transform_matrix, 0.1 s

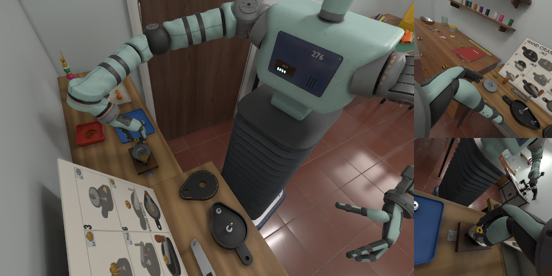R 515 -261 71, 1 0 -100, -65 76 -1, 11, tips 13 27 104, 20 52 105, 5 50 105. L 340 323 154, 54 -71 -45, -72 -67 19, 81, tips 13 10 103, 18 -89 104, 3 -89 105. Base. Camera 682 184 601, -50 -42 -76, -71 70 8
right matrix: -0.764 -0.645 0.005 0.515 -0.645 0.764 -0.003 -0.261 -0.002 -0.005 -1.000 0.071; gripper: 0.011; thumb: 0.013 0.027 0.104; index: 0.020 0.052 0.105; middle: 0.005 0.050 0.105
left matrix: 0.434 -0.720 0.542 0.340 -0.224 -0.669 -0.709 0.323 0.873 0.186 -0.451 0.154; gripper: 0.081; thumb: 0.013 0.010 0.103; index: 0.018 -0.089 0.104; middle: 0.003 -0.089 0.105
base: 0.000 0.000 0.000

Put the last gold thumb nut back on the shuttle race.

right matrix: -0.765 -0.644 0.005 0.513 -0.644 0.765 -0.003 -0.262 -0.002 -0.006 -1.000 0.068; gripper: 0.000; thumb: 0.014 0.037 0.101; index: 0.019 0.047 0.103; middle: 0.005 0.045 0.103
